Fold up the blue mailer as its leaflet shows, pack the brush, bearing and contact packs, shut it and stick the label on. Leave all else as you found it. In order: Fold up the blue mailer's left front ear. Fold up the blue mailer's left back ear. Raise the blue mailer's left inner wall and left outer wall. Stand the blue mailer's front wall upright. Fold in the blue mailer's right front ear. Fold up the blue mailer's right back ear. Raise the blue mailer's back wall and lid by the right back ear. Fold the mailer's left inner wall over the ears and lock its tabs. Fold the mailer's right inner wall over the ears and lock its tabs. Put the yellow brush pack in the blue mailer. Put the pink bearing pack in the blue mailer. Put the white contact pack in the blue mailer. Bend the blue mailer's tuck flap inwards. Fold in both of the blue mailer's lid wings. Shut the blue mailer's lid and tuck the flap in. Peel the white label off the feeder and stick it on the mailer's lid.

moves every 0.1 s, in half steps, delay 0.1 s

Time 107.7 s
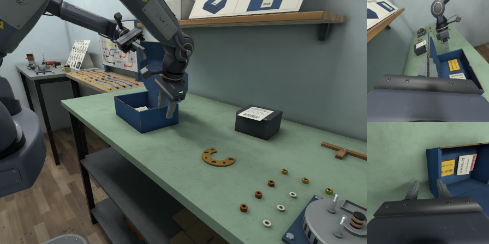C522 R484561420479594528444465575046e459460352 L462515473572531438433554449002e350468486

L491514492543500444500
L493516493542500446500
L495518494540500445500
L496518495539500447500
L498518496539500447500
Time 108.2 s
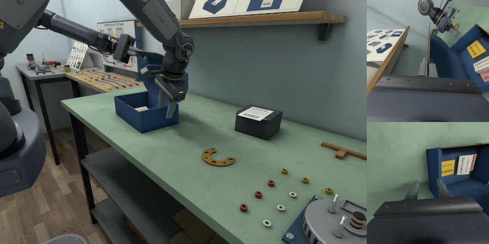C522 R484561420479594529444465575046e459460352 L459518471584514447471593478002e338481495

L499518497540502448500
L501518498537502450500
L501510498524500468500
L501504498509500487500
hold
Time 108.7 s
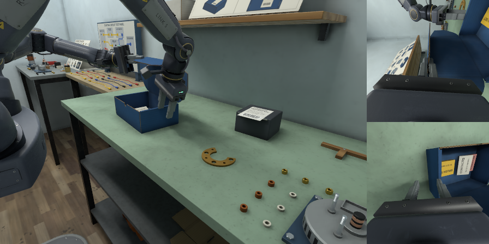C522 R484561420479594528444465575046e459460352 L459523471585494448513599510002e333506502

hold
L501494498492500512540
L501490498480500525540
L501486498471500539540
L497484501467500545533
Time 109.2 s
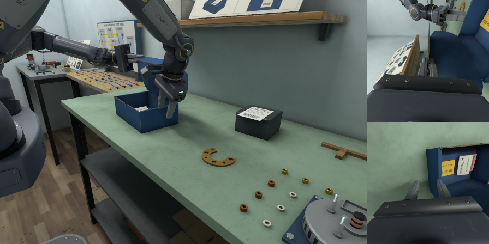C522 R484561420479594528444465575046e459460352 L459522471586498448505600503012e333501502

L483480510470500540500
L467480521477500530500
L453484531485502521500
R499504497 L448488534496506509500
R501478496 L458490534518520498500
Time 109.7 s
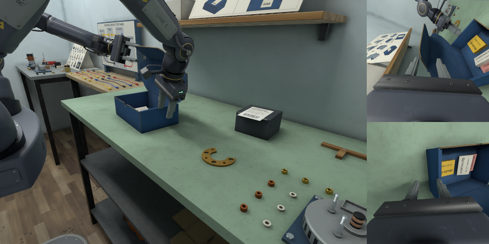C522 R484562420479594529444465575046e459460352 L453518475584513447473594480045e332480494

R503446492 L473496532540538491500
R507420486501488496500 L491500520551548486500
R511408481504472491500 L500504514553550486500
R512414479507454486500 L504504512553548486500
R512424479510440482500 L504502512553548486500
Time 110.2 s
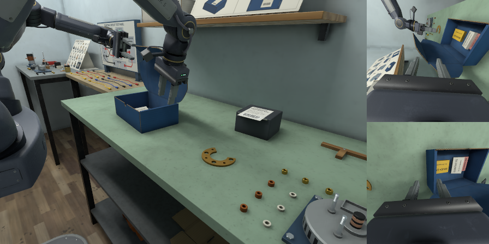C522 R485547418480594527436467569045e454455347 L447517483564529429480596521045e340479494

R514430480508434481500 L504504512555550484500
R515432481509432480500 L504504512553550486500
R515440488511434481500 L504502512553548486500
R519446496511432481500 L504504512555548484500
R527460511508432481500 L504504515553548486500
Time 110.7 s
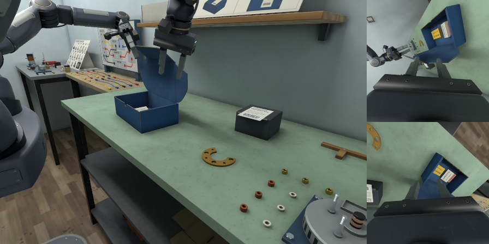C522 R490528414482595524404478516045e452452341 L448518487536559428514573567045e357480492

R531472526508434481500 L504504515552548487500
R538484540511434481500 L505504513553548486500
R538496548511436481500 L503502514555548484500
R529518546508448484500 L501502513553548486500
R516540537505464489500 L502506511551546486500
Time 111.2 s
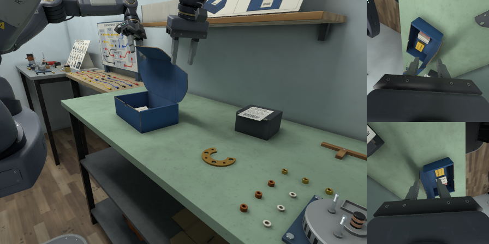C522 R499521422485596521411496455045e458458348 L449520492519586453556530577045e367474485

R505554525505480493500 L507524507545542487500
R494550515 L509542501533530491500e493496500
R494532505 L509554494519516494500
L507554490
L504534491
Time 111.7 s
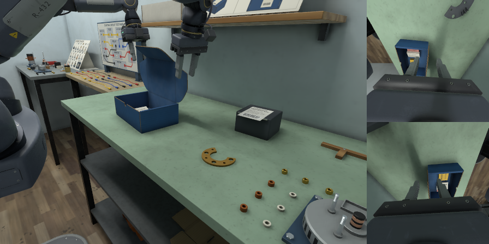C522 R501533428486597522420502440045e462464353 L452528493517596480580498560045e366470483

L501510496500500500500
hold
hold
hold
Re512514496
Re520522489
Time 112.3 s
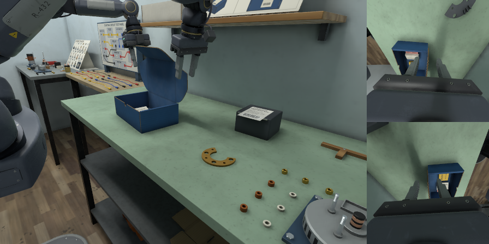C522 R501533428486597522420502440045e462464353 L452533492517597480580498560045e366471484

R498500499e523528487
Re522528489
Re522528489
Re517522492
hold
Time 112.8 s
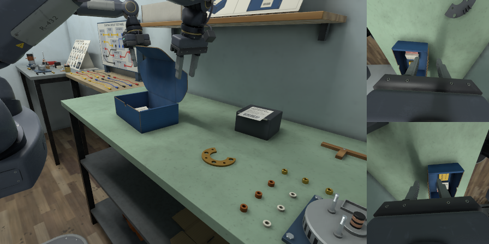C522 R501533428486597522420502440045e468470348 L452532492517597480580498560045e366471484

hold
R498498499500500500460 L497500498500500500460
R498498499500500500460 L497500498500500500460
R498498499500500500460 L498498499500500500460
L498498499500500500463
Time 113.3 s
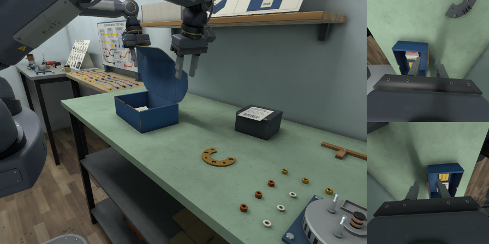C522 R501533428486597522420502440045e468471348 L452533492517597480580498560030e366471484

hold
R498498499500500500470
hold
hold
hold
